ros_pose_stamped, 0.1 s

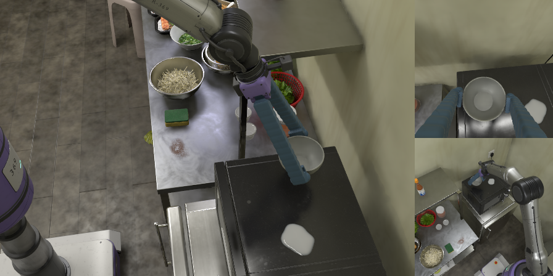R 952 -228 445, 41 -10 -90, -24 -97 0, 115. Camera 653 -907 1402, 6 63 -78, 99 -14 -4
pose: {position: {x: 0.9521, y: -0.2278, z: 0.4454}, orientation: {x: 0.969, y: -0.117, z: 0.217, w: 0.027}}
gripper: {position: 0.1151}

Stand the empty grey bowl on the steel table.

pose: {position: {x: 0.9523, y: -0.2279, z: 0.4457}, orientation: {x: 0.969, y: -0.117, z: 0.217, w: 0.027}}
gripper: {position: 0.1057}
